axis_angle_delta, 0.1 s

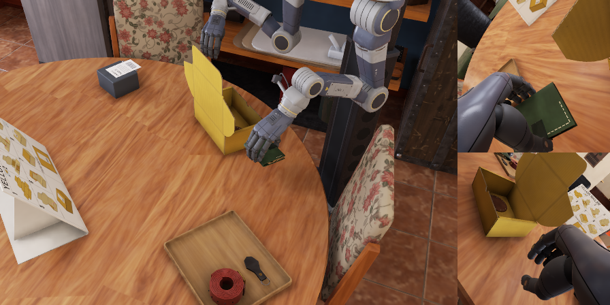R 353 -300 137, 15 21 -97, 55 80 25, 26, tips 15 26 124, 21 67 125, 4 67 125, -13 68 122, -27 70 110. L 396 252 135, 2 1 -100, -98 -18 -2, 76, tips 15 -2 125, 21 -92 126, 4 -93 126, -13 -93 121, -28 -90 108. Base. Camera 856 1138 1038, -27 -68 -68, -94 35 2

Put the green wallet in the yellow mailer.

right position: 0.0 0.0 0.0; gripper: 2.7; thumb: 0.0 0.0 0.0; index: 0.0 0.0 0.0; middle: 0.0 0.0 0.0; ring: 0.0 0.0 0.0; little: 0.0 -0.1 0.0
left position: -2.3 -5.5 0.1; rotation: -0.20 0.44 -0.87 0.6; gripper: 6.1; thumb: 0.0 -1.2 0.0; index: 0.0 0.6 0.1; middle: 0.0 0.2 0.0; ring: 0.0 0.3 0.0
base: 0.0 0.0 0.0
